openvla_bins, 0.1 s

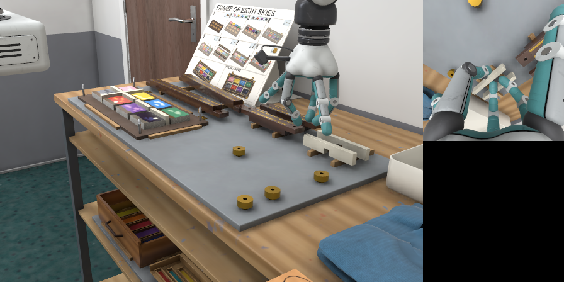R 193 -47 899, -1 94 35, 92 -13 38, 22, tips 0 -19 147, 113 -37 129, 11 15 147, -12 15 147, -113 -37 129. Base. Camera 369, 0 -93 -36

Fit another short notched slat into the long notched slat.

141 135 119 129 119 125 35 128 128 128 128 128 128 128 128 128 128 128 128 128 128 128 128 128 128
